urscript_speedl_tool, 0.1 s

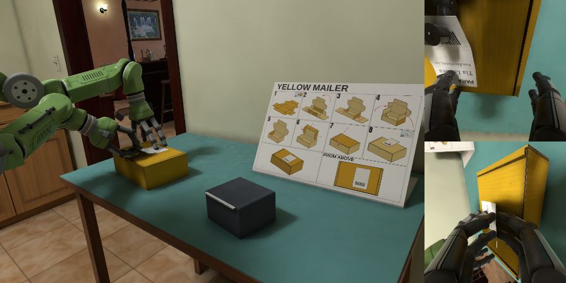R -268 283 916, 65 61 45, -48 79 -39, 0, tips 19 -5 146, 18 7 146, -18 8 145, -18 -4 145. L -249 304 1028, 14 99 1, -64 8 76, 126, tips 18 74 147, 18 -78 145, -18 -74 146, -18 74 147. Base. Camera 388, -2 29 96, 100 8 0

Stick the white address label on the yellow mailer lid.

speedl(in_tool([0.000, 0.000, 0.000, 0.00, 0.00, 0.00]), a=5) # right
rq_move(255) # right
set_thumb([0.000, 0.000, 0.000]) # right
set_index([0.000, 0.000, 0.000]) # right
set_middle([0.000, 0.000, 0.000]) # right
set_ring([0.000, 0.000, 0.000]) # right
speedl(in_tool([0.000, 0.000, 0.000, 0.00, 0.00, 0.00]), a=5) # left
rq_move(10) # left
set_thumb([0.000, 0.000, 0.000]) # left
set_index([0.000, 0.000, 0.000]) # left
set_middle([0.000, 0.000, 0.000]) # left
set_ring([0.000, 0.000, 0.000]) # left
set_base([0.000, 0.000, 0.00])
